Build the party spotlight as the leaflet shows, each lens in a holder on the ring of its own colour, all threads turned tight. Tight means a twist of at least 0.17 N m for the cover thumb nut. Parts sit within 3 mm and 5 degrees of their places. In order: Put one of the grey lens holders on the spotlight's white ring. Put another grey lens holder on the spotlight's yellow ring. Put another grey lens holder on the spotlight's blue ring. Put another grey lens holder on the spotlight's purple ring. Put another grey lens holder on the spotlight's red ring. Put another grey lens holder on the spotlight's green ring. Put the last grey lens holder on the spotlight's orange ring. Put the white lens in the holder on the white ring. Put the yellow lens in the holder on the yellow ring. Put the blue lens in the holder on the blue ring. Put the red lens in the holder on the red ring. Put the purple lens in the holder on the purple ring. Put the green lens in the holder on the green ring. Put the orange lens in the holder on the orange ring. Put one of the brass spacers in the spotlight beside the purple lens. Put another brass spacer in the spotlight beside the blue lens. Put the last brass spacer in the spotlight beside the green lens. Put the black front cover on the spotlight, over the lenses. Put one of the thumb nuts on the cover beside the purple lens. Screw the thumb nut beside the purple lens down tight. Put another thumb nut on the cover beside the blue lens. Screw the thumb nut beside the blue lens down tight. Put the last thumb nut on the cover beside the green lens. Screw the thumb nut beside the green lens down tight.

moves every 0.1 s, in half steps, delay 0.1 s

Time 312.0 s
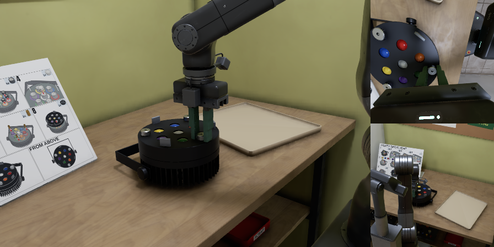C520 R505574436501600500570500429021e571461401

R500498500502604501500
R500498500502604501500
R500498500502596501500
R500498500502560501500
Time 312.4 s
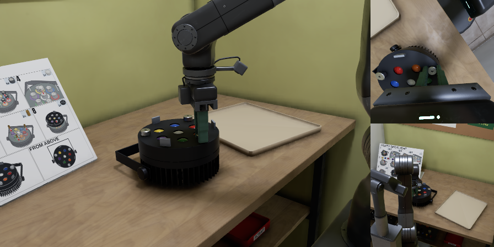C520 R505574436501600500501500400021e571461401

R500498500502522501500
hold
hold
R500498500500498500510
hold
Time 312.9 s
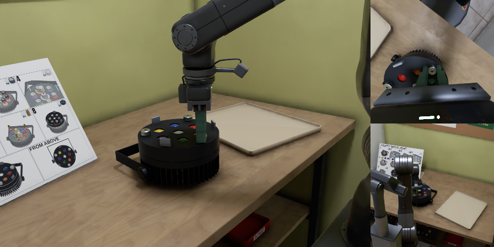C520 R505574436501600500491500400021e571461401

R500498500502500501500
R503498500
R503498500500498500500
R503500500500484500500
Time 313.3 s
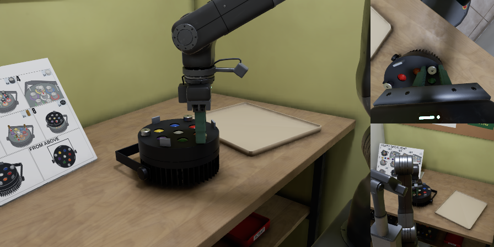C520 R505573436500600501492501400031e571461401

R502500501500466500500
R500500500500434500500
R500500500500406500500
R503500500500394500500
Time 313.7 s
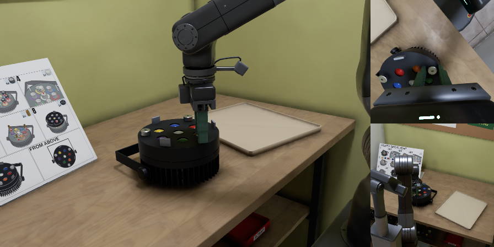C520 R505574436500600501529501404031e571461401

R503498500498392499500
R501498498498392499500
R500500500500392500500
R502500501500392500500
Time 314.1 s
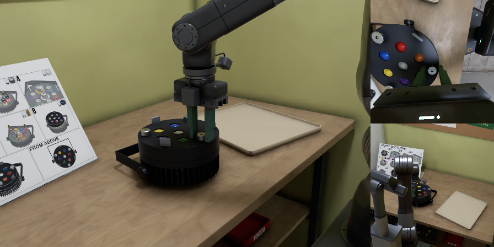C520 R505574436500600500590500456031e571461401

R502500501500392500500
R500500500500392500500
R501498498500390500500
R501498498500390500500
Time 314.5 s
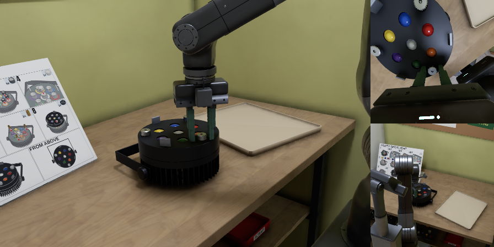C520 R505574436500600500593500536031e571461401

R503500500500392500500
R502500501500392500500
R502498501501392498500
R500498500501392498500
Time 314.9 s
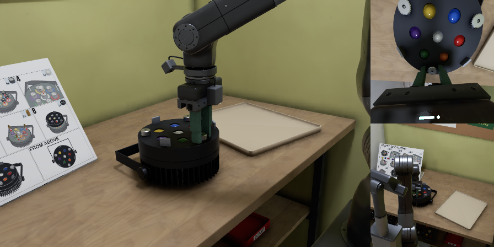C520 R505574436500600500537500593031e572461401

R501500498500392500500
R501500498500392500500
R502498501500392500500
R502498501500392500500
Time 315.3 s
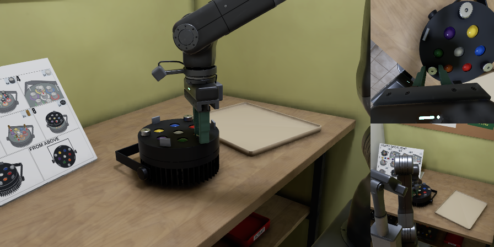C520 R505574436500600500457500590031e572461401

R500500500500392500500
R501500498501392498500
R501500498501392498500
R502500501500390500500
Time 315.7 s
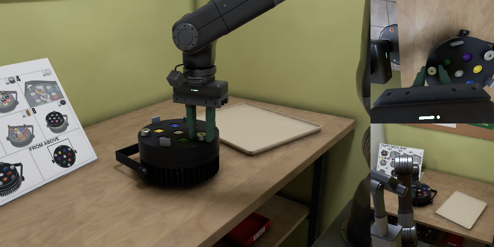C520 R505574436500600501405500530031e571461401

R502498501500390500500
R502498501500392500500
R501500498500392500500
R500500500500392500500
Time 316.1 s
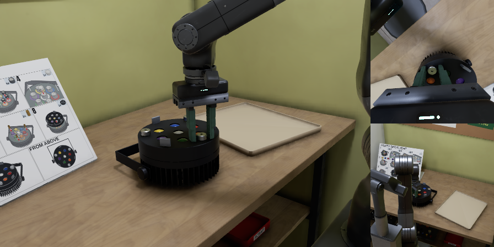C520 R505574436500600501413500450031e571461401

R500498500500400500500
R502498501500438500500
R503500500500478500500
hold
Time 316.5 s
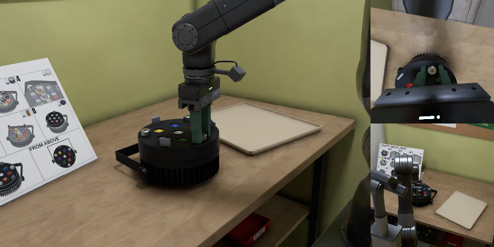C520 R505574436500600501456501410031e571461401

hold
R500498500500500500469
hold
hold
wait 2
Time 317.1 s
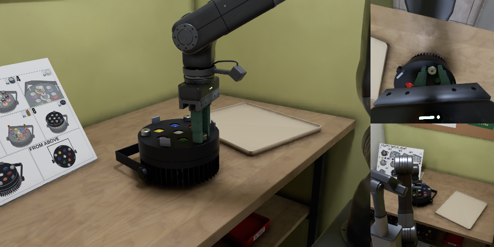C520 R505574436500600501456501410022e571461401

hold
R503500500500508500500
R503500500500544500500
R503500500500582500500
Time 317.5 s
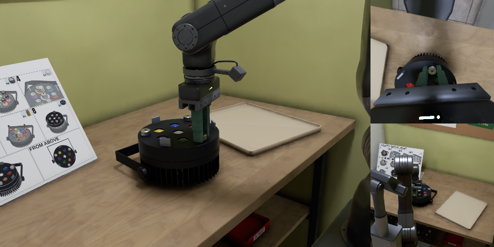C520 R505574436500600501444501417022e571461401

R501500498499600502500
R501500498499604502500
R501500498500604500500
R501500498500604500500
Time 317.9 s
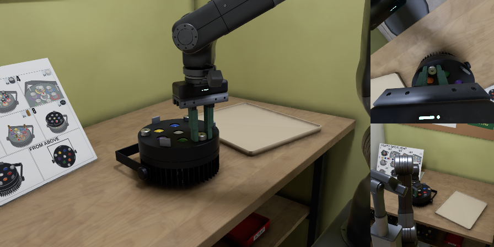C520 R505574436500600500402500480022e571461401

R501500498500604500500
R501500498500604500500
R500500500502604501500
R500500500502602501500
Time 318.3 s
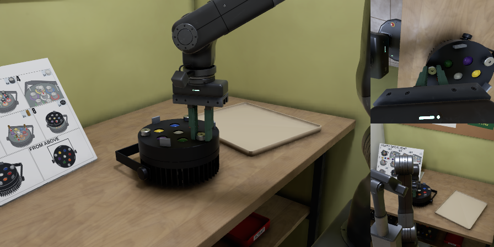C520 R505574436501600500417500556022e571461401

R500500500502602501500
R500500500499604502500
R500500500500604503500
R500500500502604501500
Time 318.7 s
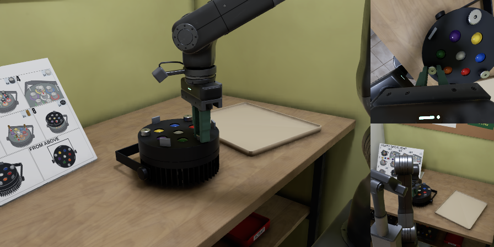C520 R505574436500600500480500598022e571461401

R500500500500604500500
R500500500500604500500
R500500500500602500500
R500500500500602500500
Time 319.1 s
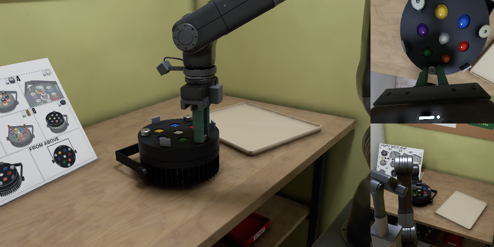C520 R505574436500600500555500583022e571461401

R500500500502604501500
R500500500502604501500
R500498500500604500500
R500498500500604500500
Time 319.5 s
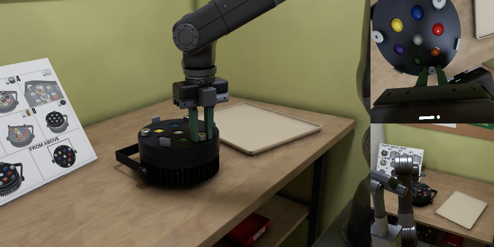C520 R505574436500600500598500520022e571461401

R502498501500604500500
R502498501500604500500
R500498500500604500500
R500498500502604501500
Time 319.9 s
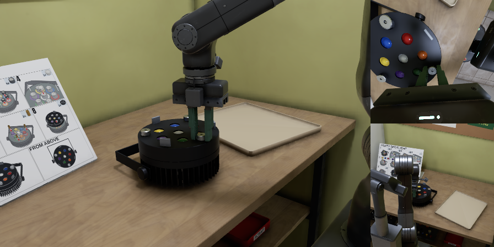C520 R505574436501600500583499445021e571461401

R500500500502606501500
R500500500502606501500
R502500501500606500500
R502498501500598500500
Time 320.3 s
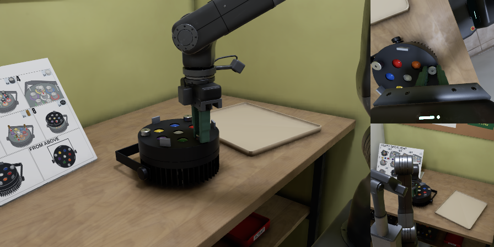C520 R505574436501600500520500402022e571461401

R500498500500562500500
hold
hold
hold
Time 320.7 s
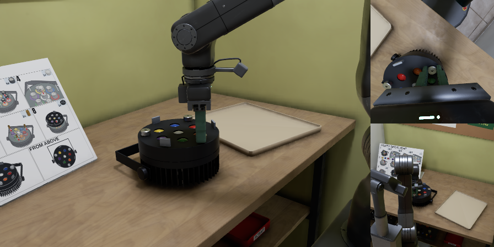C520 R505574436501600500493500400022e571461401

R503500500502502501538
hold
hold
hold
hold
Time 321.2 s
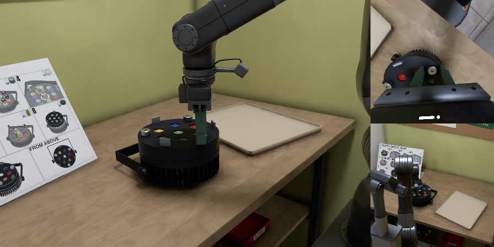C520 R505574436500600501492501400060e571461401

R500498500
R500486500
R502462501
R497436500
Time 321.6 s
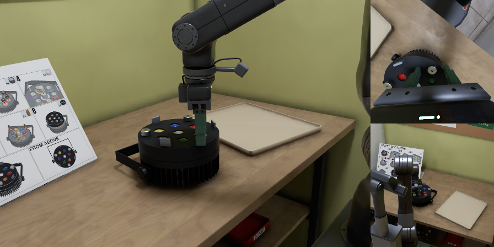C520 R505572436500600501492501400060e574461400

R488414503
R471406508
R453412514
R445426515
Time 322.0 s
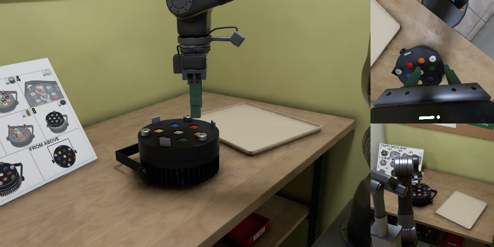C520 R500553437500600501492501400060e577460399

R450440514
R466458511
R483480505
R494494501
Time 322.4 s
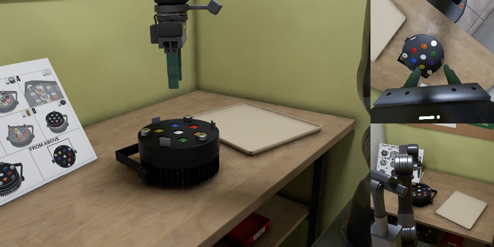C520 R491542440500600501492501400060e572461400

R500498500
hold
hold
hold
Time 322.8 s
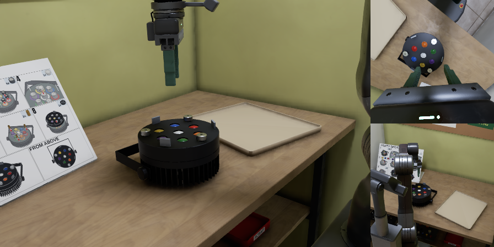C520 R490541440500600501492501400060e571461401

hold
R503498500
hold
hold
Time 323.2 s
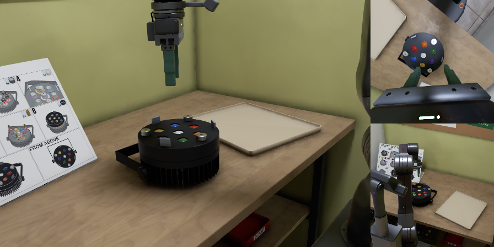C520 R490541440500600501492501400060e571461400

done
